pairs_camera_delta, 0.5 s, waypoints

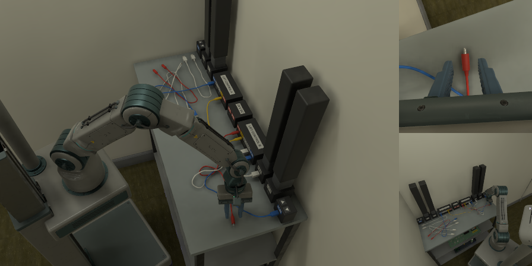R 118 280 1208, 2 83 56, -100 6 -5, 35. Base. Camera 1168, 0 -62 -78

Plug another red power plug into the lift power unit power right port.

position x=+1 y=+16 z=+17 rotation rx=+0.1 ry=+0.3 rz=+0.4 grip=-10 | base forward=+0 left=+0 turn_left=+0.0
